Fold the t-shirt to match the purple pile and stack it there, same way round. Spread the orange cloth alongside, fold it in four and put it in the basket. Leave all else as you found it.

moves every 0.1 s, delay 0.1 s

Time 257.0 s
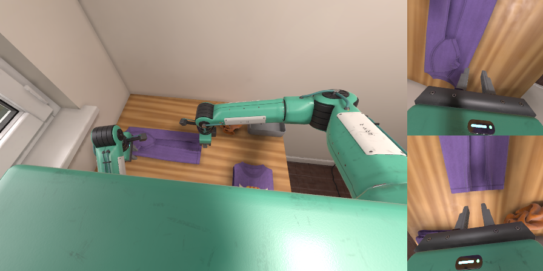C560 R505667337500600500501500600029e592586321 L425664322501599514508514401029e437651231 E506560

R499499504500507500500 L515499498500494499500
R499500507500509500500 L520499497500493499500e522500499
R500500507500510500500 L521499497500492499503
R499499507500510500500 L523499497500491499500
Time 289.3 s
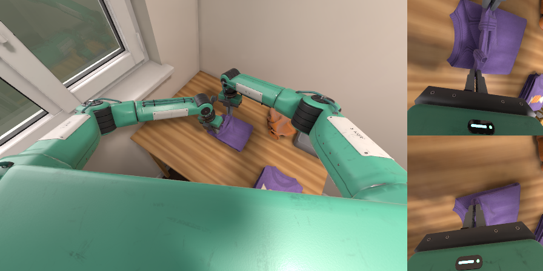C560 R538675386511598486583483446005e582592320 L519676357533594497580471448004e416603325 E506560

R497512501500500499500 L498512501500500499500
R499506500 L498507500
hold
L500499499
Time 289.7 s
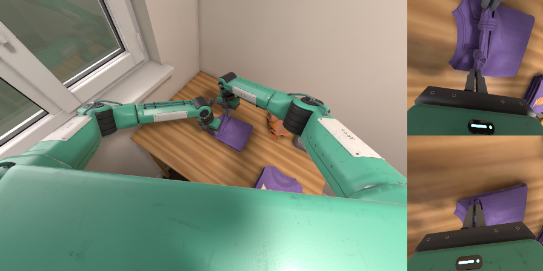C560 R538679387512598486582482446005e578594320 L518679357534594497580470448004e416604325 E506560

R500499498
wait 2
L501499499
R501499499
L501499500
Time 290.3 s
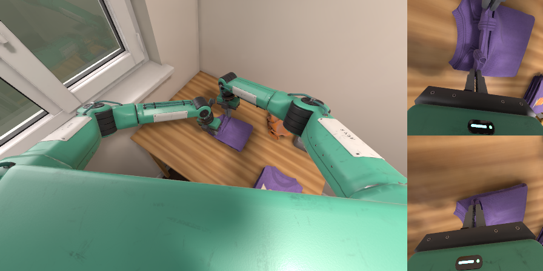C560 R538679387512598486582483446005e578594320 L518679357534594497580470448004e417605325 E506560

hold
hold
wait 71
R500501498 L500501499
R500503498501500501500 L500503499
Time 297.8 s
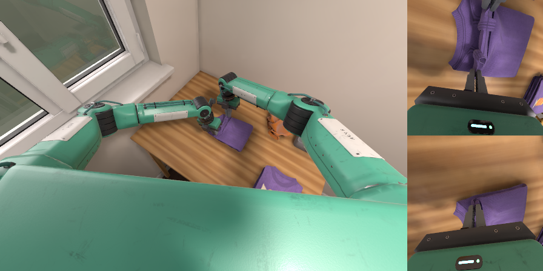C560 R538679387512598486582483446005e578594320 L518679357534594497580470448004e417605325 E506560

R500504499 L500504499501501501500
R500504500501500501504 L500504499501501502505
R498502500501500502500 L499502500502500504500
R498500500502500503506 L497500501503500505506
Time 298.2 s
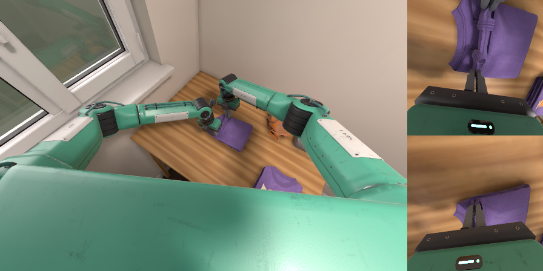C560 R537682387510599487583484446008e578595319 L518682358531595498580472447008e418605325 E506560

R497499501502500503500 L497499501504500505500
R497500501502500503507 L497500500504500505507
R496500500502500503500 L497500501504500506500
R497499500502500503507 L496500502504500506507
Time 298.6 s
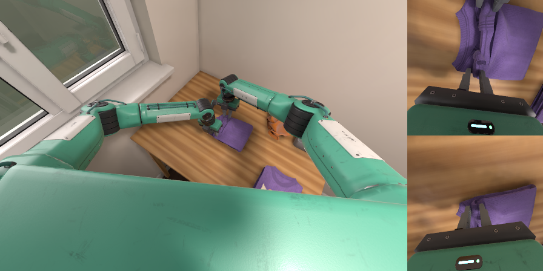C560 R536682388506599490583490446021e580596319 L517682358524597503582481446021e420604326 E506560

R497499501502500503500 L497499501504500506500
R497500501502500503500 L497499501503500505500
R495500502502500503500 L495500502503500504500
R494500503502500503500 L493501503502500503500
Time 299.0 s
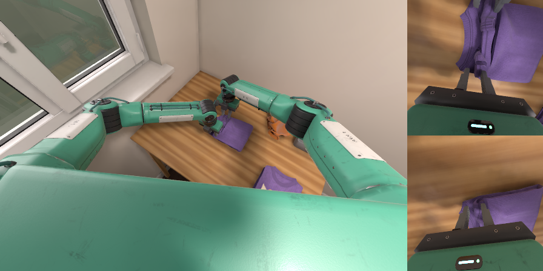C560 R534682389501600493584495445028e581596318 L515682360516598508583491445028e421602327 E506560

R493500503502500502500 L492500504502500503500
R493500503502500502500 L492500504502500503500
R493500503501500502500 L493501504502500503500
R493500503501500502500 L493501504502500503500
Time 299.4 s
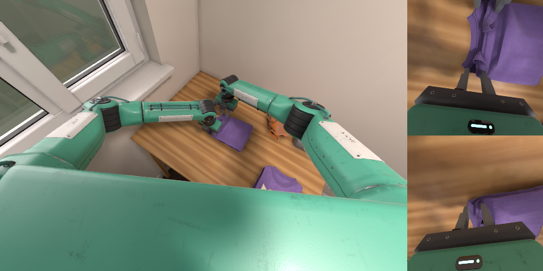C560 R532683391498600495584499445028e579597318 L512683361512599511583496445028e421602328 E506560

R493499503502500502500 L493500504502500503500
R493499503502500503500 L493499504502500503500
R494500503 L493499503502500503500
R494500503502500502500 L493500503e501496503
